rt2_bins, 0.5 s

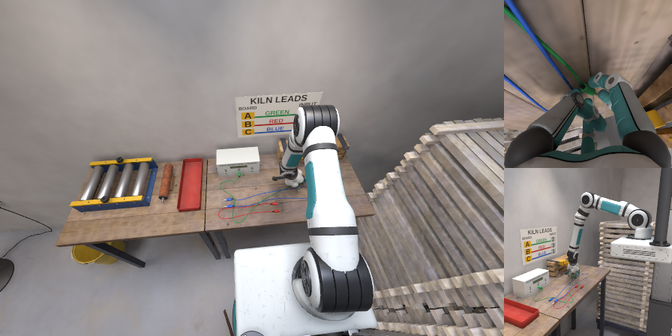R 590 -133 18, 21 -39 -90, 41 -80 45, 38, tips 0 28 100, 16 -7 146, 16 21 146, -16 22 146, -17 -7 147. Base. Camera 16 179 975, 59 -6 -81, -10 -100 0

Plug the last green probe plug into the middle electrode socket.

0 128 128 128 128 128 128 194 128 128 128 122 131 125 128 128 128 128 128 128 135 131 124 128 128 128
